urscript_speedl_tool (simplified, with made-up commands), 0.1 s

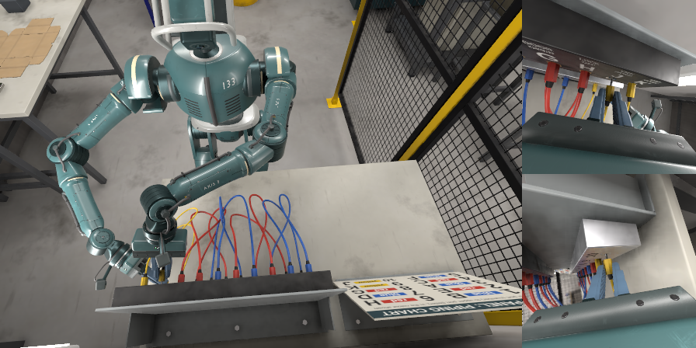R -312 812 98, 76 47 -46, -54 84 -4, 14. L -257 661 104, -17 84 -51, -97 -23 -5, 14. Base. Camera 887, -2 87 49, 100 2 0

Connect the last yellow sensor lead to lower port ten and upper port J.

right: speedl(in_tool([0.051, 0.005, 0.025, -0.01, 0.07, -0.02]), a=5)
right: rq_move(255)
left: speedl(in_tool([0.050, -0.002, 0.029, 0.02, 0.08, -0.04]), a=5)
left: rq_move(255)
set_base([0.000, 0.000, 0.00])
